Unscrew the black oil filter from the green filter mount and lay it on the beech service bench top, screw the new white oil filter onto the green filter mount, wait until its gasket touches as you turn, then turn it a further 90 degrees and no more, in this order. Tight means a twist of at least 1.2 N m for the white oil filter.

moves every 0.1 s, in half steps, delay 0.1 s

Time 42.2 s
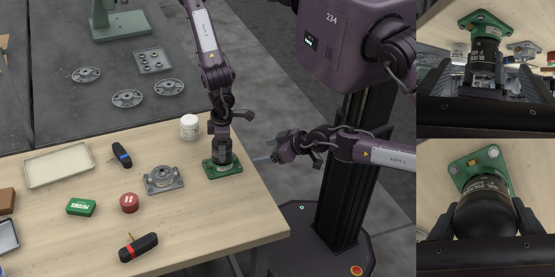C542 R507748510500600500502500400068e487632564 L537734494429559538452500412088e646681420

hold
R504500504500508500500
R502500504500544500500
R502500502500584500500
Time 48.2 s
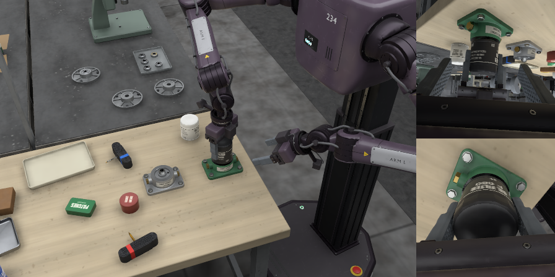C542 R507748510500600499554500584067e488647574 L537734494429559538452500412088e646681420

R500494500502398502500e494474480
R500494500502398502500
R500494500502398502500
R500494500500398502500e496470482
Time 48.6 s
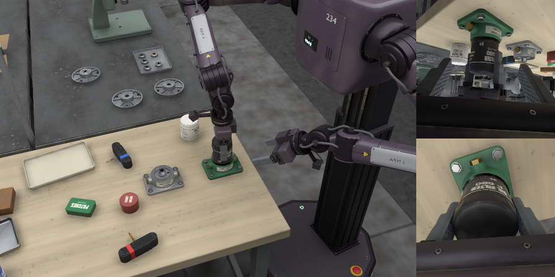C542 R507748510500600500478500598067e487642571 L537734494429559538452500412088e646682420

R500494500500398502500
R500494500500398502500
R500492500500398502500
R500492500500398502500e498482490
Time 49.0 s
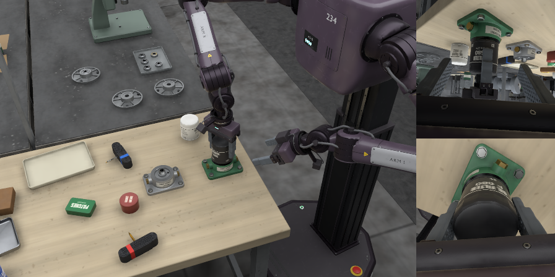C542 R507748510501600500415500553067e487637567 L537734494429559538452500412088e646681420

R500492500500398502500e498490496
R500492500500398502500e500490496
R500492500500398502500e500494498
R500492500500398502500e498494498
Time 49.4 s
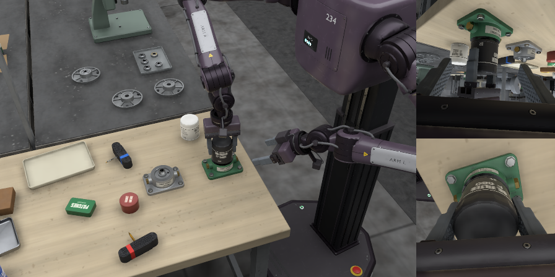C542 R507748510500600500403500477067e487634566 L537734494429559538452500412088e646681420

R500492500500398502500e500498502
R500490500500398502500e498492498
R500490500500398500500e500476488
R500490500500398500500
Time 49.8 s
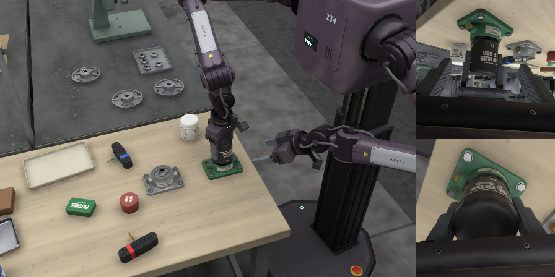C542 R507748510500600500447500415067e487634565 L537734494429559538452500412088e646681420

R500490500500404500500
R500490500500442500500
R500490500500480500500
hold
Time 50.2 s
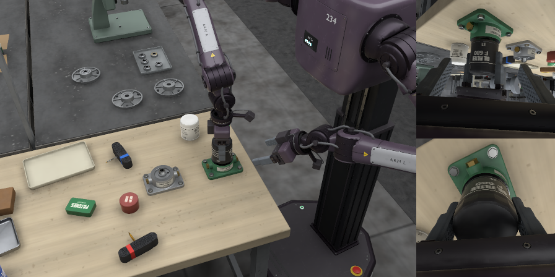C542 R507748510500600500500500400067e487629562 L537734494429559538452500412088e646682420

hold
R500494500
R500500500500502500515
hold
hold
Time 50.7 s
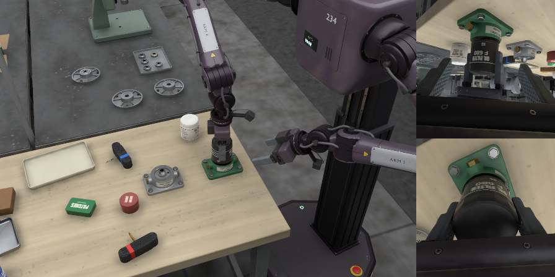C542 R507748510500600500501500400067e487629561 L537734494429559538452500412088e646681420

hold
hold
hold
R504500504500508500500
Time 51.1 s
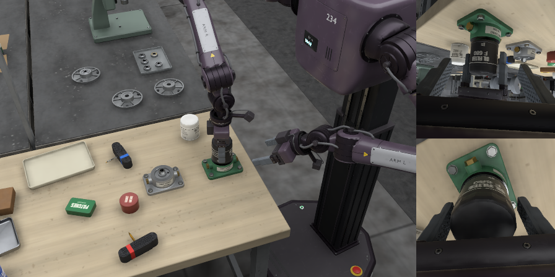C542 R507748509500600500501500400082e487629561 L537735494429559538452500412088e646682420

R504500504500544500500
R504500502498582500500
R502498502498600500500
R502498502500602500500
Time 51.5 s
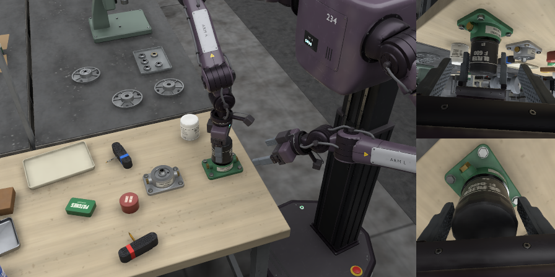C542 R507748509500600500468500405082e487632564 L537734494429559538452500412088e646682420

R500500502500602500500
R502500502500602500500
R502498500500602502500e502522510
R502498500500604502500
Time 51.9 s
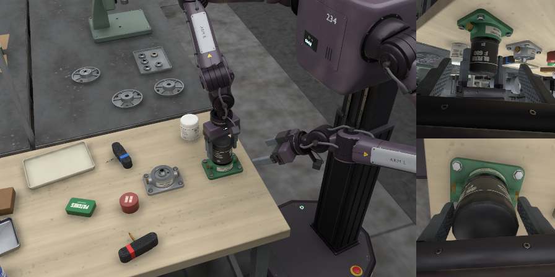C542 R507748510500600500410500456082e487639568 L537735494429559538452500412088e646682420

R502498502500604500500
R500500502498602500500
R500500500498602500500e504520510
R502500502500602500500
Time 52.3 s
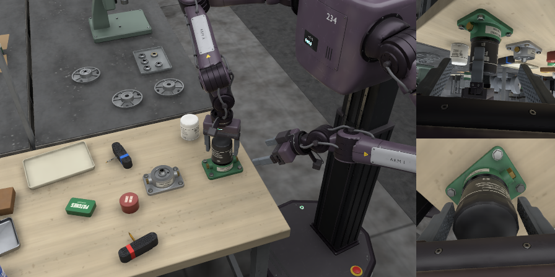C542 R507748509500600500406500534082e488644572 L537735494429559538452500412088e646681420

R502498500500602500500
R502498500500602500500
R502498502500602500500e504516506
R502500502500602502500
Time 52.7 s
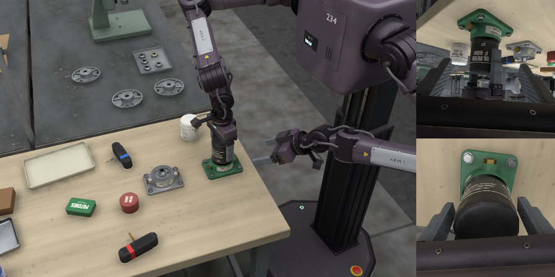C542 R507748509500600500458500591082e489649574 L537734494429559538452500412088e646681420

R502500502500602500500
R502498500500604500500
R500498500500604500500
R502500500500602500500e504512504
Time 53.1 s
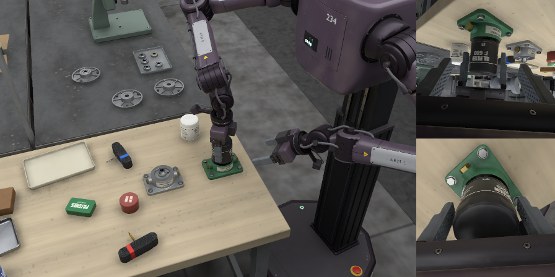C542 R507748510500600500535500594082e490653576 L537734494429559538452500412088e646682420

R502500502500602502500e498494498
R502498502500602502500
R502498500500602500500e500502500
R502500502498602500500e496490500
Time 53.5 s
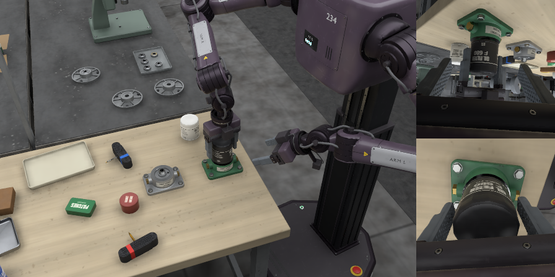C542 R507748509499600500591501541082e490654576 L537734494429559538452500412088e646681420

R500498500498602500500
R502498500500594500500
R502500502500558500500
R502498502500520500500
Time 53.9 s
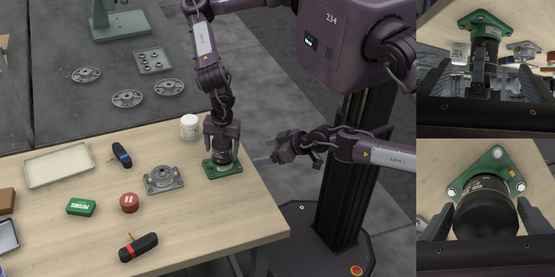C542 R507748509499600500594501466082e491655577 L537734494429559538452500412088e646681420

hold
R502500500500500500460
R502500500500500500460
R502500502500500500460
hold
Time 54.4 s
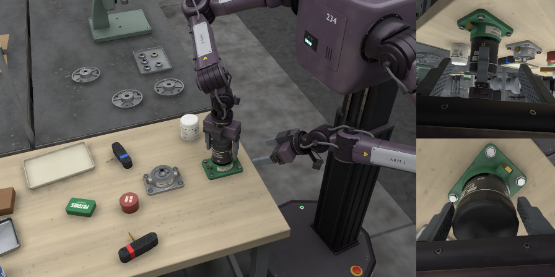C542 R507748509499600500590501457082e491655577 L537734494429559538452500412088e646681420

R500498502500498500460
R500498502500498500460
R500498502500500500490
R500498502500500500490
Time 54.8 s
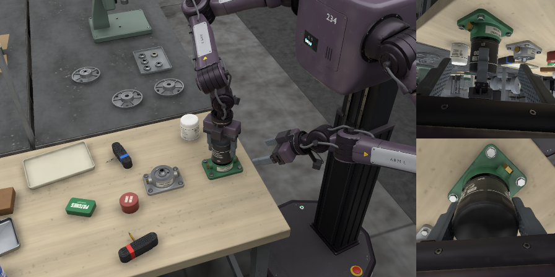C542 R507748510500600500591501458067e491655577 L537734494429559538452500412088e646681420

R500498502500500500490
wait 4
R502498500500456500500
R502496500500412500500e492478492
R500496502500398500500
R500496502500398500500
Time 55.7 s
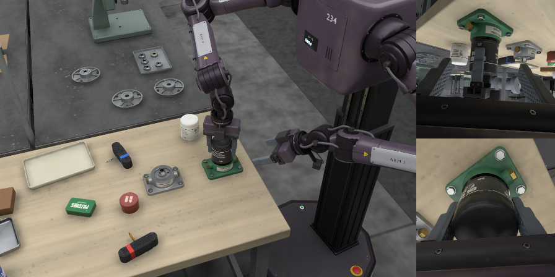C542 R507748510499600500599501490067e490653576 L537734494429559538452500412088e646681420

R500496502500398500500
R500496502500398500500e494478488
R500494502502396500500
R500494502502396500500
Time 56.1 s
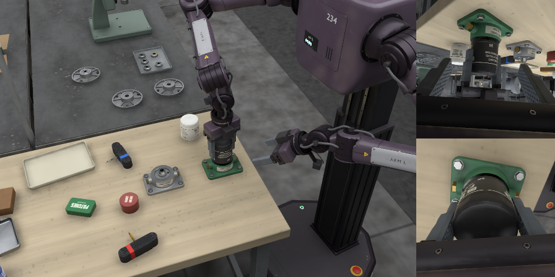C542 R507748510500600500577501564067e489649575 L537734494429559538452500412088e646681420

R500494502502398500500e494476484
R500494502502396500500
R500494500502396502500
R500492500502398502500
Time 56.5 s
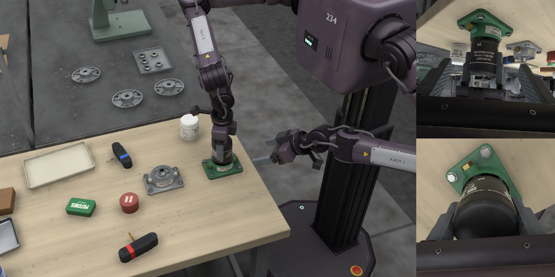C542 R507748510500600500508500600067e488645572 L537734494429559538452500412088e646681420

R500492500502398502500e494470480
R500492500500398502500e496468480
R500492500500396502500e496468484
R500492500500396502500
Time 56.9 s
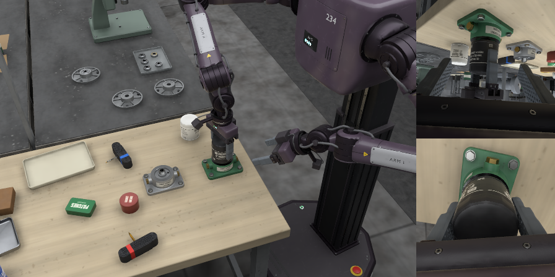C542 R507748510500600500435500576067e487639569 L537734494429559538452500412088e646681420

R500490500500398502500
R500490500500398502500e500484490 Le498502500
R500490500500396502500e498490496
R500490500500396502500e498488494
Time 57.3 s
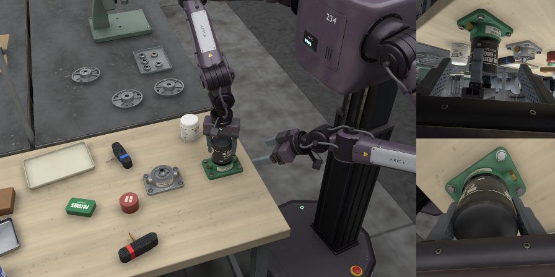C542 R507748510500600500400500506067e487635566 L537735494429559538452500412088e646681420

R500490500500398502500e498494500
R500490500500398502500e498494500
R500488500500398502500e500496502
R500488500500396502500e498490496
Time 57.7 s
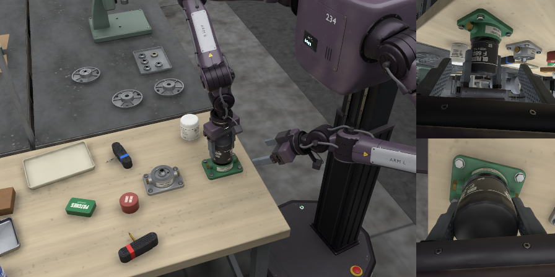C542 R507748510500600500426500433067e487634566 L537734494429559538452500412088e646681420

R500488500500396502500
R502488500500404502500
R504496504500442500500
R502500504500480498500
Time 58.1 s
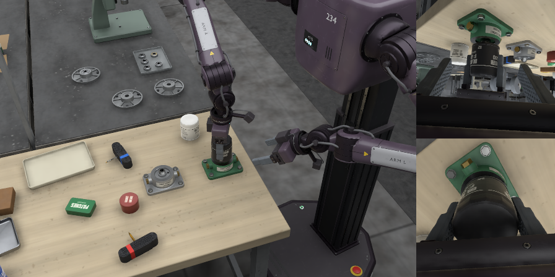C542 R507747509499600500494500400067e487631563 L537734494429559538452500412088e646681420

hold
hold
R502476502
R494456504502506500500
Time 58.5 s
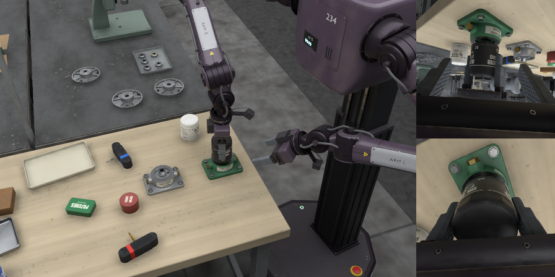C542 R507747509500600500503500400067e487630564 L537735494429559538452500412088e646681420

R464458511502530500500
R432474520500556500500
R411488526498568500500
R403496528500570500500
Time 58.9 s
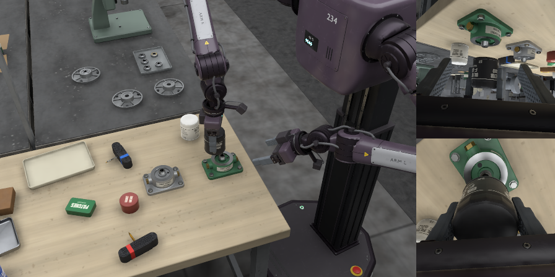C542 R499739511500600501481501402067e487626570 L537734494429559538452500412088e646681420

R403498528500568502500
R405498526500568502500
R405496526500568502500
R405496526500568502500
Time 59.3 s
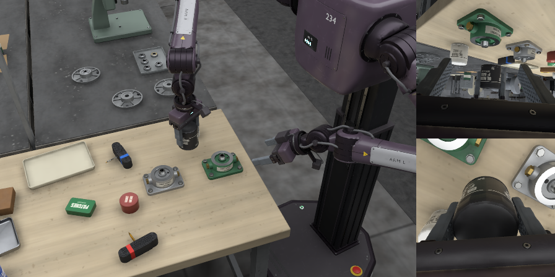C542 R477739517500600500433500426067e488628578 L536735494429559538452500412088e646681420

R405500526500568502500
R411510524500568500500
R440540517500568500500
R474570507500562502500
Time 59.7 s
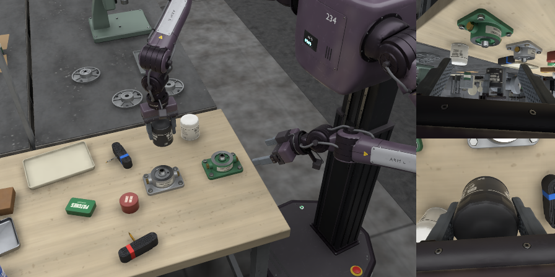C542 R455740522500600501404501471067e487633577 L537734494429559538452500412088e646681420

R494572502500536504500
R502558500500512502500
R504538500
R504522500
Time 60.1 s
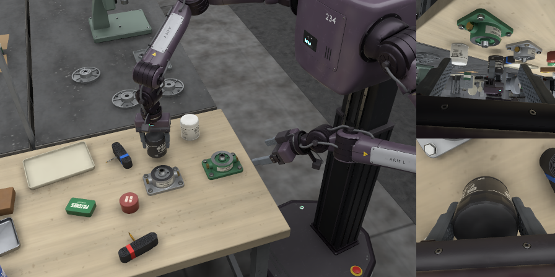C542 R451755523500600501400500501067e488643572 L537734494429559538452500412088e646681420

R502516500
R502514500
hold
hold
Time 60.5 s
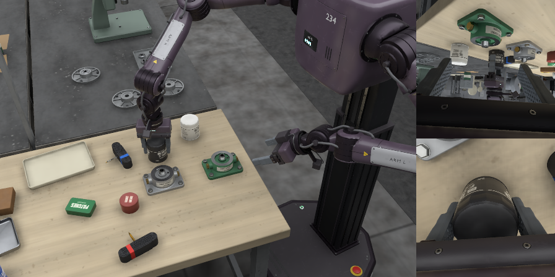C542 R451760523500600501400500500067e488646571 L537734494429559538452500412088e646681420

hold
R504498500
R504496500500500500522
hold
hold
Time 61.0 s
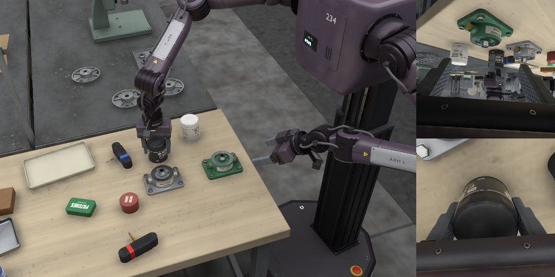C542 R451760523500600500400500500067e488646571 L537735494429559538452500412088e646681420

hold
R502498502
hold
hold
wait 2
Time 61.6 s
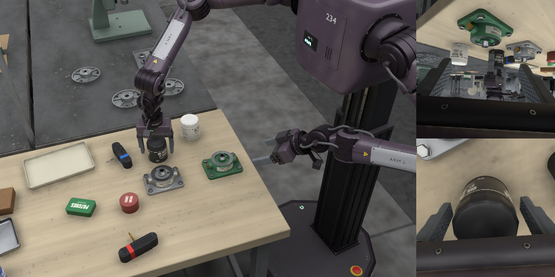C542 R451760523500600500400500500089e488646571 L537735494429559538452500412088e646681420

hold
R504496502
hold
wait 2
R502470500e498480504
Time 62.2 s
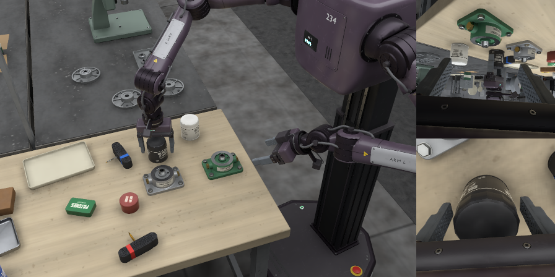C542 R452759523500600500400500500089e488645571 L537734494429559538452500412088e646681420

R504440500500500500521e496458512
R504418500e498452520
R510414506500498500500
R529432529500492500500
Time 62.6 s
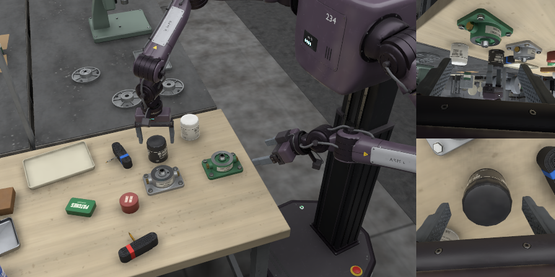C542 R452746523500600500400500500102e487638575 L537734494429559538452500412088e646681420

R553460553500488500500
R565482566500486500500
R570496570500484500500
R572502570500484498500
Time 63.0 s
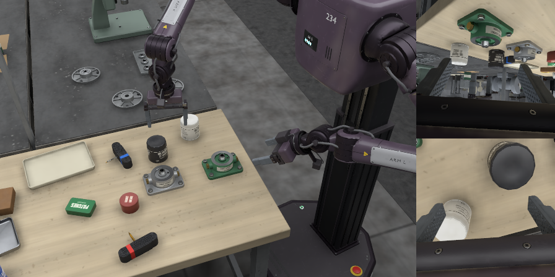C542 R463738535499600500400499491110e491631591 L537734494429559538452500412088e646681420

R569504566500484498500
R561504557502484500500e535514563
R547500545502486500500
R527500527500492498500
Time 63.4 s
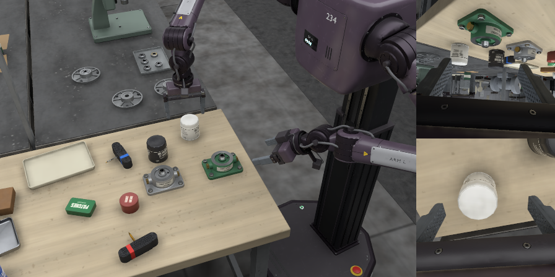C542 R477739549499600500402499478110e498632608 L537735494429559538452500412088e646681420

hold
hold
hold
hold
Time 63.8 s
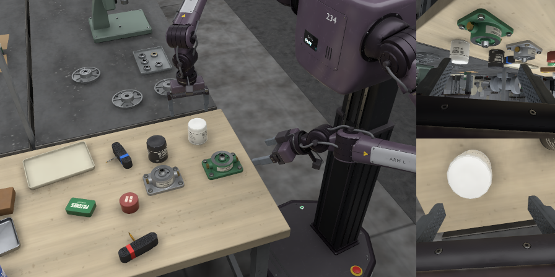C542 R479739551500600500403500476110e501633611 L536735494429559538452500412088e646681420

hold
R522504487
R539514471
R549528459
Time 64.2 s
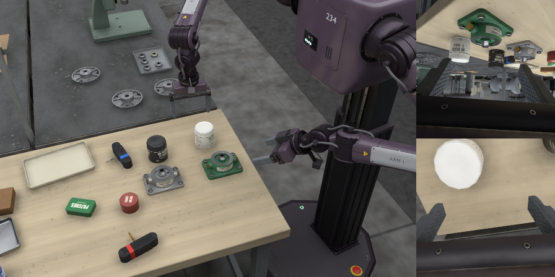C542 R482740549500600500403500476110e501633611 L537734494429559538452499412088e646681420

R551540457
R535554475
R514562492
R504552500
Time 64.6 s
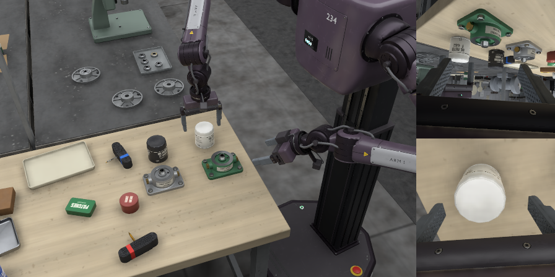C542 R490751542500600501403500476110e496638603 L537735494429559538452500412088e646681420

R502538502
R502528502
R502520500
R500510500
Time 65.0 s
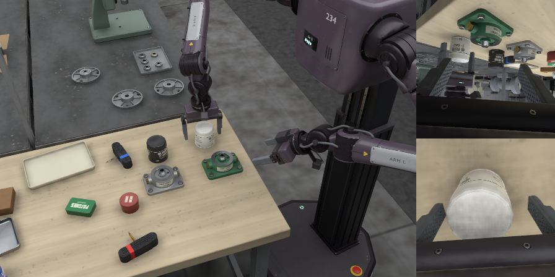C542 R490759543500600500403500476110e495642600 L537734494429559538452500412088e646681420

hold
hold
hold
R510498492
R516498486500500502460e492498486
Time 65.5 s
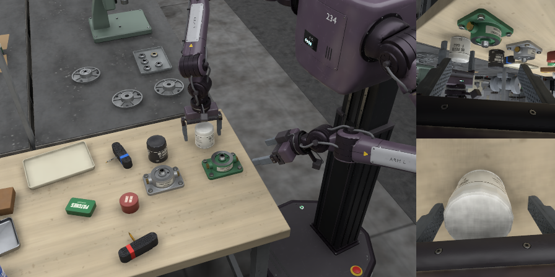C542 R490760542500600500403500476110e495643600 L537734494429559538452500412088e646681420

R512498490500498502460
R504498498500500500460
hold
R502500502500500500460
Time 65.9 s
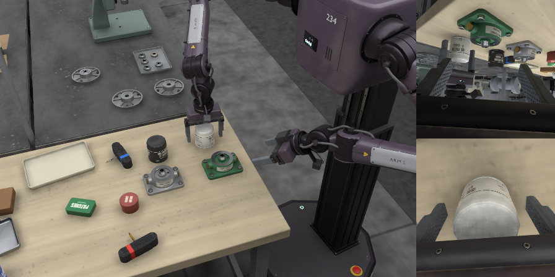C542 R492760541500600500403500476098e494643598 L537734494429559538452500412088e646682420

R502498500500500500460
R502498500500500500460
R502498500500500500490
R502498500500500500490
R502498500500500500490
